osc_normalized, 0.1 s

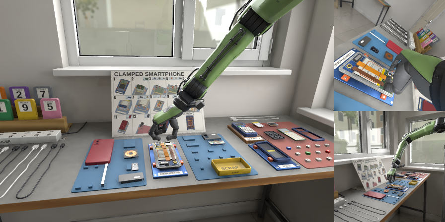R 284 -532 45, 4 0 -100, 100 -2 4, 10, tips 17 29 107, 18 64 108, 7 44 65, -10 41 58. Base. Camera 383 94 375, -16 -93 -32, -99 17 2

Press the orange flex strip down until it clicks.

[-0.003, 0.004, 0.017, 0.000, 0.000, 0.000, 0.81, 0.000, 0.000, 0.000, 0.000, 0.000, 0.000, 0.000, 0.000, 0.011, 0.000, -0.003, 0.012, 0.000, 0.000, 0.000]
